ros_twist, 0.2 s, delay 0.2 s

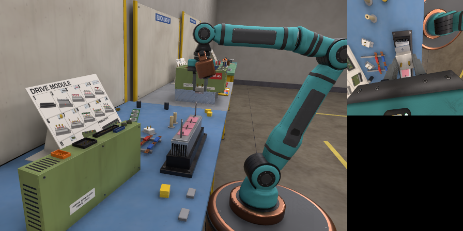R 374 48 241, -1 -1 -100, -100 -7 1, 35. Camera 297 1130 433, 16 -95 -28, -98 -18 4

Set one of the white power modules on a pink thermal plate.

twist: {linear: {x: 0.015, y: 0.040, z: -0.162}, angular: {x: -0.04, y: 0.02, z: -0.12}}
gripper: {position: 0.001}
